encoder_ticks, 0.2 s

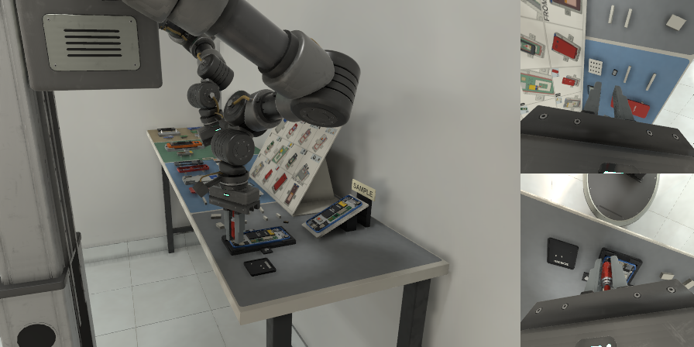R joints 61 -7 -113 100 -76 -32 162, 276 11 41, 0 0 -100, -59 81 0, 15. L joints 76 58 -123 137 -54 -57 -113, 338 348 133, 35 5 -94, -94 1 -35, 22. Torso joints 935. Base. Camera 105 -773 430, 27 92 -29, 96 -28 0
2743,1971,758,3185,1183,1688,3896,15,2912,2703,643,3602,1431,1398,757,22,935,0,0,2048

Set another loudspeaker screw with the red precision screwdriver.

2741,1971,757,3182,1184,1687,3893,0,2913,2702,643,3602,1429,1399,758,22,935,0,0,2048
